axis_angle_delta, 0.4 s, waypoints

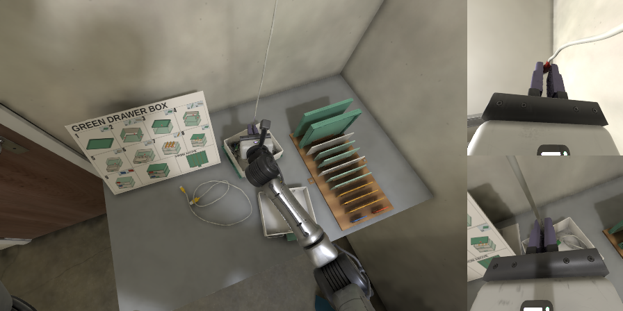R 586 68 185, 87 38 -32, 40 -92 0, 4. L 575 76 1180, 64 -38 67, 68 69 -25, 11. Base. Head 17 66. Camera 217 18 802, 39 12 -91, 29 -96 0

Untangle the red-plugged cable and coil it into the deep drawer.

right position: 3.0 -1.7 -4.6; gripper: 0.6
left position: 2.3 -0.7 -2.4; rotation: -0.31 0.95 -0.02 0.5; gripper: 0.0
base: 0.0 0.0 0.0
